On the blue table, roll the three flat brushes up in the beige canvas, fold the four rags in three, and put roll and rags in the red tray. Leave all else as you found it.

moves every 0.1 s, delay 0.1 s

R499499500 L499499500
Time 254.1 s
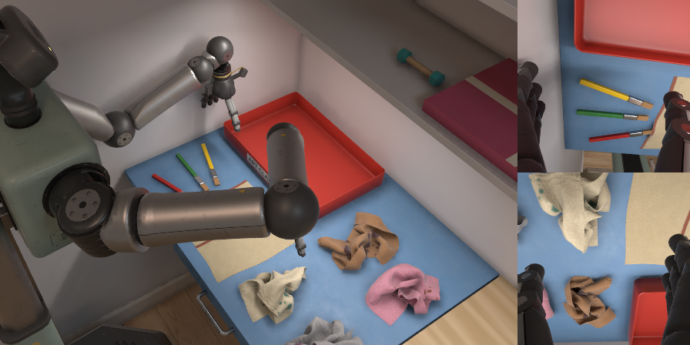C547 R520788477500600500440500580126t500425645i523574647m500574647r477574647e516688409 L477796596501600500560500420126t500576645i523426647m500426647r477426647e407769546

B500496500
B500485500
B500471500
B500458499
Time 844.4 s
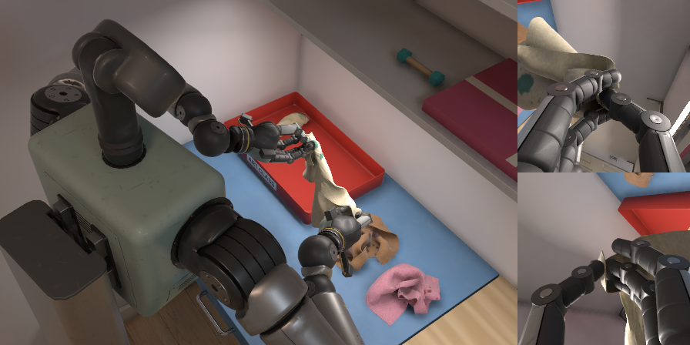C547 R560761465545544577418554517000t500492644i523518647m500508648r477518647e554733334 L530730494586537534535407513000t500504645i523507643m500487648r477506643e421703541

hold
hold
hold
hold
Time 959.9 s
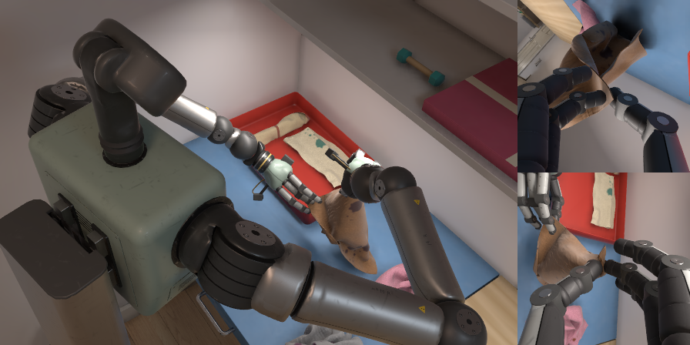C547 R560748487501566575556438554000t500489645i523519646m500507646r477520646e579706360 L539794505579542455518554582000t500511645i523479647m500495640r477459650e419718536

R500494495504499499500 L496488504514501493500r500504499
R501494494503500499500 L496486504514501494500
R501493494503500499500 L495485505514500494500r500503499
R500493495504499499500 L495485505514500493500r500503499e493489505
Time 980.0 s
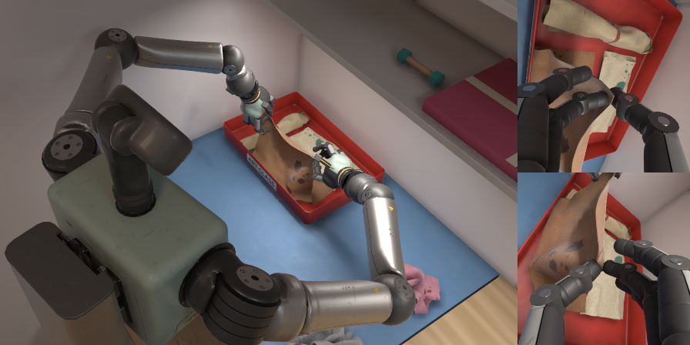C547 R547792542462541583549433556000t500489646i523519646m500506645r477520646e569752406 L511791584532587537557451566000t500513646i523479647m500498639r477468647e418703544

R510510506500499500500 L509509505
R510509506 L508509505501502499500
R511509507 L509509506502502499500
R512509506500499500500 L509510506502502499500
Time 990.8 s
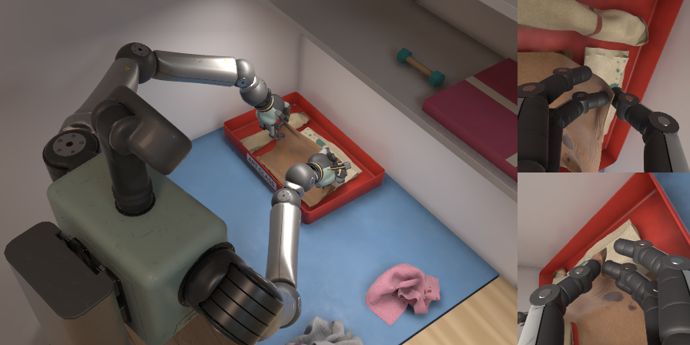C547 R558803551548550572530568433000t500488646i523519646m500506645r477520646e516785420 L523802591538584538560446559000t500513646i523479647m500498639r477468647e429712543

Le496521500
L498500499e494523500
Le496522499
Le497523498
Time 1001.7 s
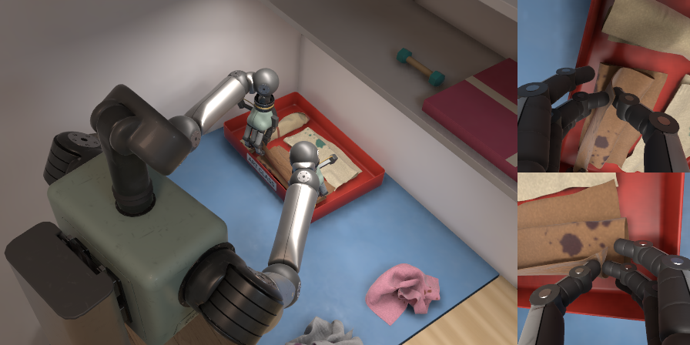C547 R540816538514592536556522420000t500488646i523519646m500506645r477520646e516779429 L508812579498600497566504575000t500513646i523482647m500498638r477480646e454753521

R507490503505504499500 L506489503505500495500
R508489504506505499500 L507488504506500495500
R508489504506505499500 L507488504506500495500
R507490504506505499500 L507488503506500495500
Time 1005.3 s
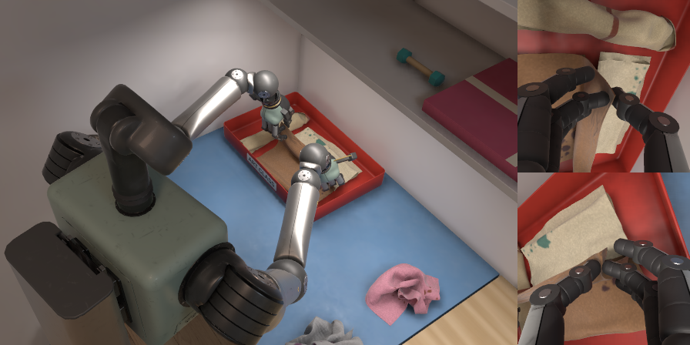C547 R556812551529579554532545417000t500488646i523519646m500506645r477520646e519777431 L524808593526593526567464565000t500513646i523482647m500499638r477480646e446759522

R497502495498500502500 L496502495497501502500
R497502496498500502500 L497502495498501503500
R497502496497500501500 L497502496498501503500
R497501497497500501500 L496502496498500502500
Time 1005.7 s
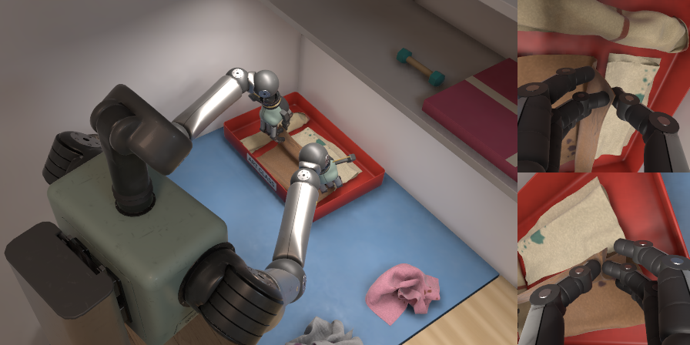C547 R555813549528582551531542415000t500488646i523519646m500506645r477520646e518777431 L523809592523595521569469565000t500513646i523482647m500499638r477480646e447757523

R496502497498500502500 L496502496498500502500
R496502497498500502500 L496502495498501502500
R497502496498500501500 L496501496498501502500
R497501496498500501500 L496501496498500503500
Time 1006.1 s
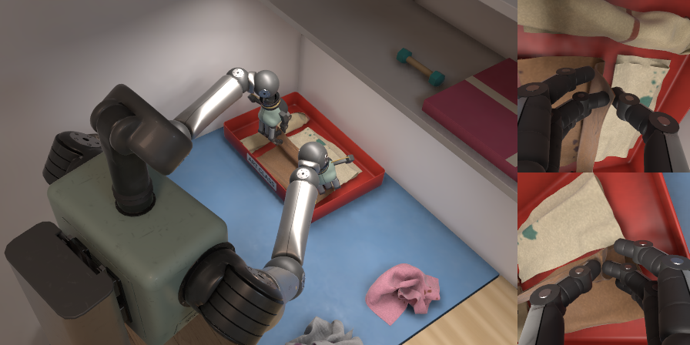C547 R553815549526584548530540413000t500488646i523519646m500506645r477520646e518776432 L521811590520596518570473566000t500513646i523482647m500499638r477480646e448756523

R497501496498500502500 L496502496498500503500
R497501497498500502500 L496502496498501502500
R497502497498500501500 L496502496498501502500
R497502496498500501500 L496502496498501503500
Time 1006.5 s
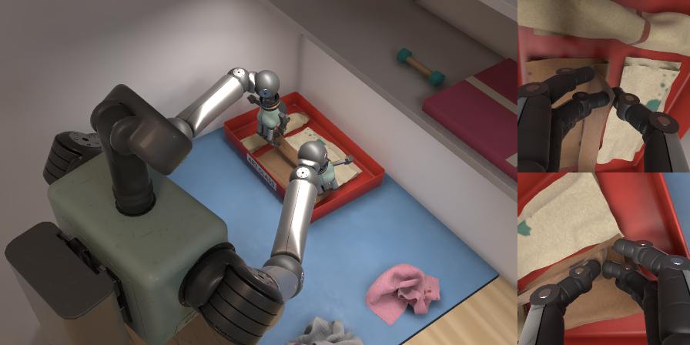C547 R552816548524586545529538412000t500488646i523519646m500506645r477520646e517776433 L519813590517597515572478566000t500513646i523482647m500499638r477480646e449754524

R497501496498500501500 L496502495498501503500
R497501496498500501500 L496501495498501503500
R497501497498499501500 L496502495498501503500
R497501497498499501500 L496502496498501502500
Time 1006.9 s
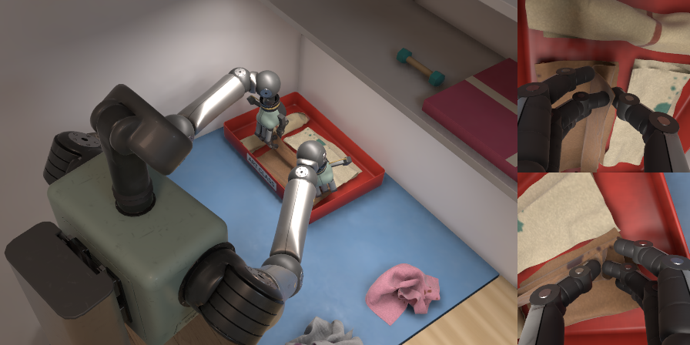C547 R550817547522588542529535411000t500488646i523519646m500506645r477520646e516775433 L518814588512599511574483566000t500513646i523482647m500499638r477480646e450752524

R497501497498500501500 L496502496498501502500
R497502496498500501500 L496501496498501503500
R497502496498499501500e503497502 L497502495498501503500
R497501496498499501500e504497502 L497502495498501503500
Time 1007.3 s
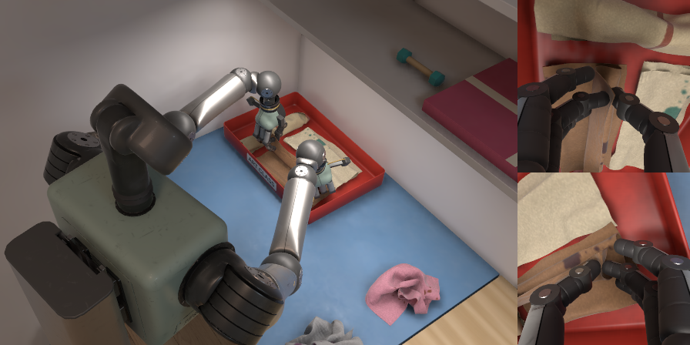C547 R549818546521589540530533410000t500488646i523519646m500506645r477520646e517775434 L516816587509599508575488565000t500513646i523482647m500499638r477480646e451749525

R498501497498500501500e502496503 L496502495498501502500
R497501497498500502500e501496502 L496502495498501502500
R497501497 L495502495498501503500
R497501496499499501500 L496502495498501503500
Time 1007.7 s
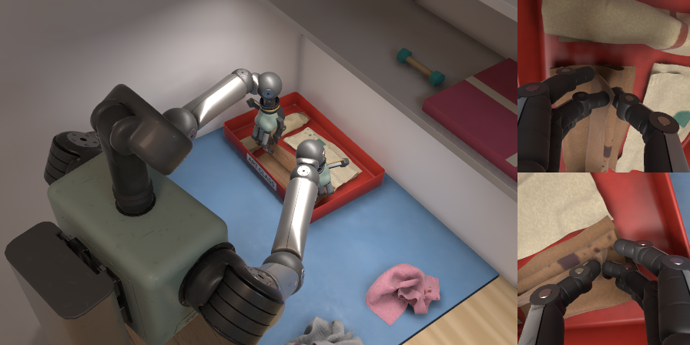C547 R548819545519591537529531410000t500488646i523519646m500506645r477520646e517774434 L515818586505600504577493564000t500513646i523482647m500499638r477480646e453747525

R497501496498499501500 L496502495498501503500
R497501497498500501500 L497502496498501503500
R497501497498500501500 L497502496498501502500
R497501497498499501500 L496502495498501502500
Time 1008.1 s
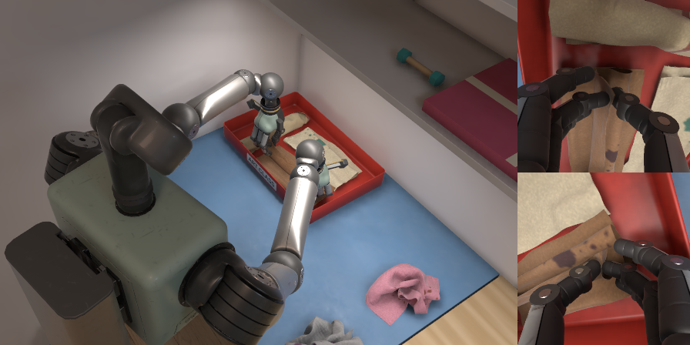C547 R547820544517592535529529409000t500488646i523519646m500506645r477520646e517774434 L514820585501600501578499563000t500513646i523482647m500499638r477480646e454744526

R497500497498499501500 L495501495498500502500
R498500497498500501500e504495503 L495501495498500503500
R498500497499500501500 L496501495499501502500
R500500497 L498500496
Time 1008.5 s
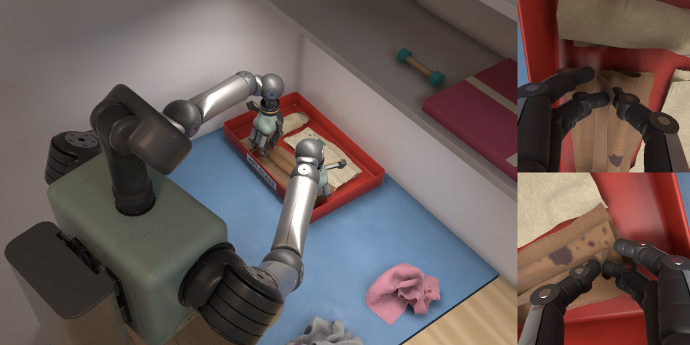C547 R546821543516593532530527408000t500488646i523519646m500506645r477520646e517773435 L512821584498600498578503562000t500513646i523482647m500499638r477480646e455742526

hold
L498498497500500500500
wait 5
L499497497
hold
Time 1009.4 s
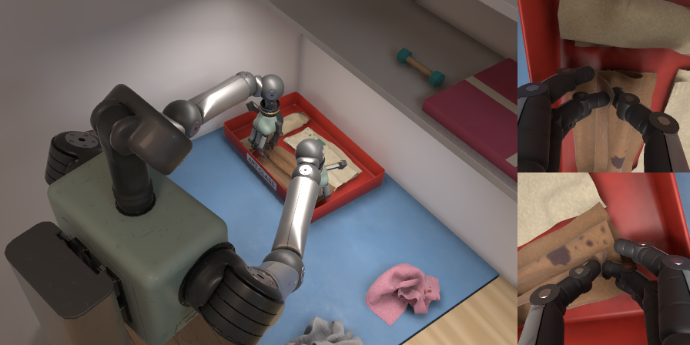C547 R546821543516593532530527408000t500488646i523519646m500506645r477520646e517774435 L512821584498600498578503562000t500513646i523482647m500499638r477480646e455742526

hold
hold
R498498497500498499500 L499496497
R497497496499496499500 L498494497
R495497495499495498500 L497491496500500501500
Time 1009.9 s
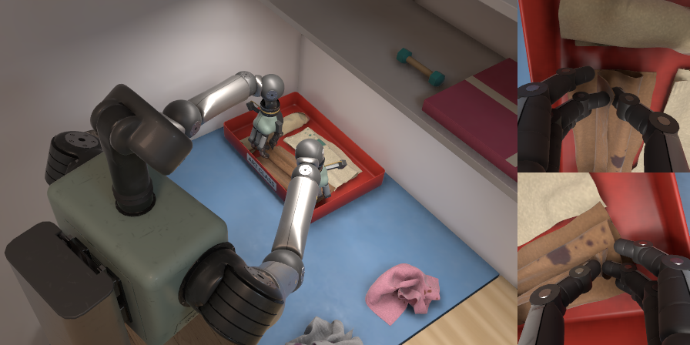C547 R545821543516593532532526409000t500488646i523519646m500506645r477520646e517774434 L512820584498600498578503562000t500513646i523482647m500499638r477480646e455742526

R494496495499494498500 L496490495
R494497494499494498500 L496489494
R495497494499494498500 L494489494
R495497495499495499500 L494490493
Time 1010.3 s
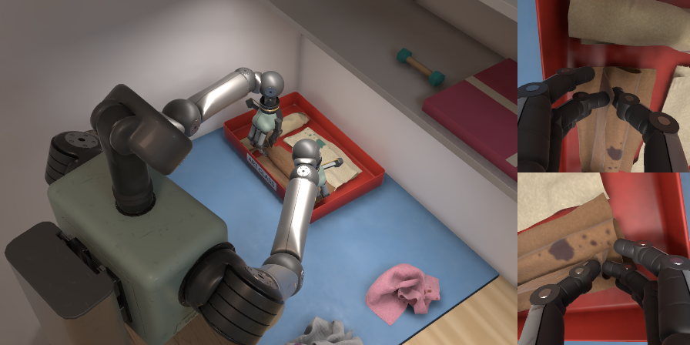C547 R543820541516593532540524412000t500488646i523519646m500506645r477520646e517776433 L511817583497600498578504562000t500513646i523482647m500499638r477480646e454742527

R496496495499496499500 L493491493
R497497496500497499500 L494493494
R498498497500498499500 L495495495
L497497496
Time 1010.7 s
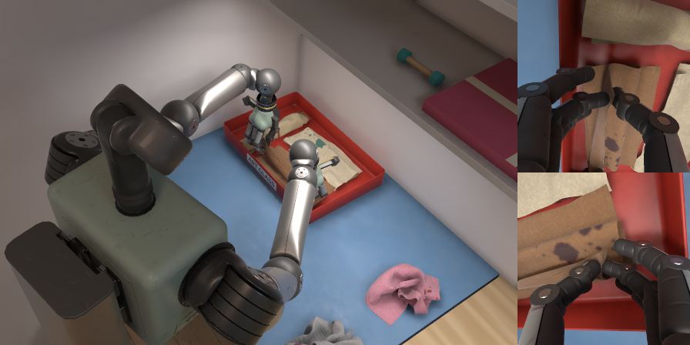C547 R541819540516593532546522414000t500488646i523519646m500506645r477520646e516777432 L509814581497600498578504562000t500513646i523482647m500499638r477480646e453743527

L498498497
R500499498
hold
hold
R501498499501500500500 L500497498501499499500
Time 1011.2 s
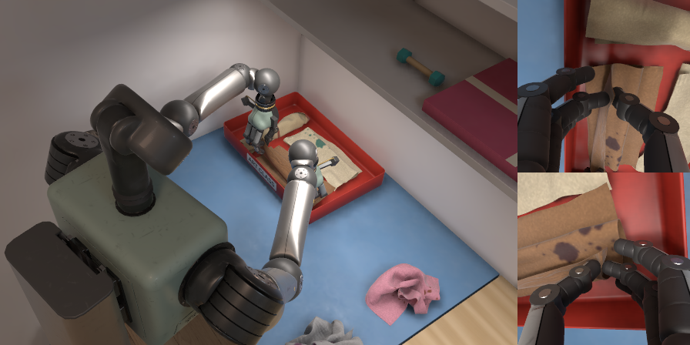C547 R541819540516593532546522414000t500488646i523519646m500506645r477520646e516777431 L508814581497600498578504562000t500513646i523482647m500499638r477480646e453743527

R502496500502501500500 L501495498502499497500
R503494501503502499500 L503493499504498495500e497514495
R505492502503502498500 L504492501505497494500e496519493
R506492502504502498500 L504492501505497494500e496518492
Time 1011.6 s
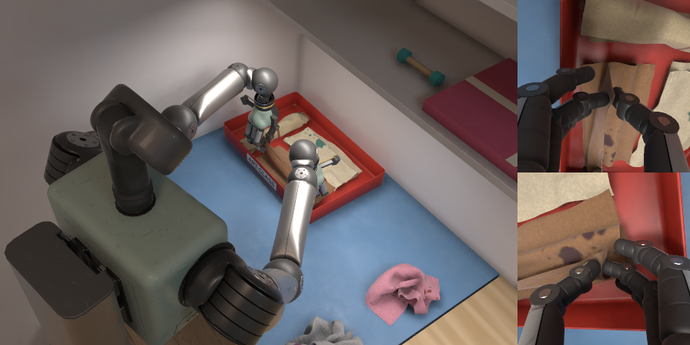C547 R543817541518592535545524414000t500488646i523519646m500506645r477520646e517777431 L510812582503600503576496565000t500513646i523482647m500499638r477480646e452749525

R506492502504502499500 L504491501505497494500e496516493
R506492502504502499500 L505491501506497494500e496516493
R506491503504502498500 L505491501506498494500e496516493
R506491503504503498500 L505491502505498494500e495514493
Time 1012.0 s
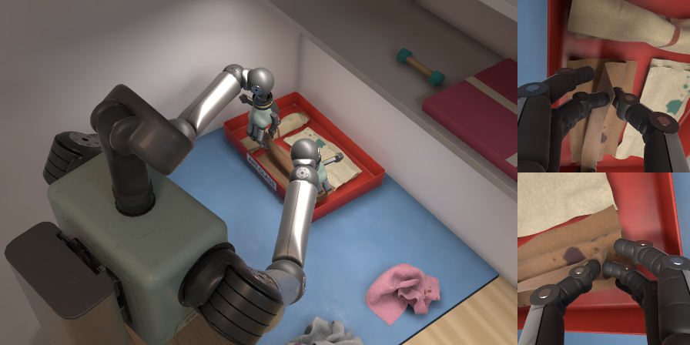C547 R545814543520589540543529414000t500488646i523519646m500506645r477520646e519777430 L512808584512599512573483567000t500513646i523482647m500499638r477480646e451756521

R507490503505503499500 L505491502505497494500e495513493
R507489503505503499500 L506490502506496494500e494512494
R507488503505504498500 L507489502506496494500e494511496
R507488504506504498500 L506488503506497494500e493509497
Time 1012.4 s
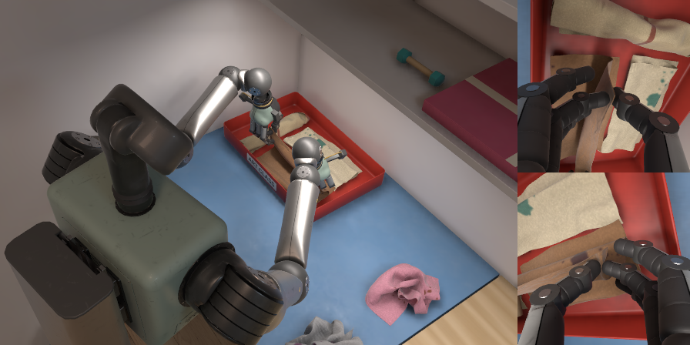C547 R548809545524586545539534414000t500488646i523519646m500506645r477520646e520777430 L515805586520596520567471569000t500513646i523482647m500499638r477480646e449762518

R508489503506503499500 L506489503506497494500
R508492503506503499500e499499501 L507492503506497495500
R508495504505504498500e498499502 L507495503506497495500
R507499504505504498500e499499502 L507499504505497495500
